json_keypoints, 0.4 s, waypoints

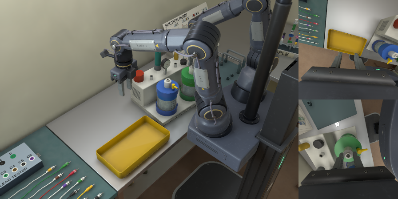R 343 -68 220, 0 0 -100, -97 25 0, 30. L 350 377 324, -1 0 -100, 17 -99 0, 39. Base. Camera -383 999 1121, 52 -54 -66, -72 -70 0
{"right": {"points": [343.9, -67.6, 340.4, 367.7, -73.8, 220.3, 319.2, -61.4, 220.5]}, "left": {"points": [350.7, 377.8, 443.6, 355.0, 348.6, 323.6, 344.9, 406.2, 323.5]}, "base": [0.0, 0.0, 0.000]}

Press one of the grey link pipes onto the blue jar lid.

{"right": {"points": [344.0, -66.9, 344.8, 365.3, -55.1, 224.6, 321.9, -80.0, 224.9]}, "left": {"points": [350.7, 377.7, 443.6, 354.9, 348.7, 323.6, 344.9, 406.4, 323.5]}, "base": [-0.1, 0.0, 0.000]}
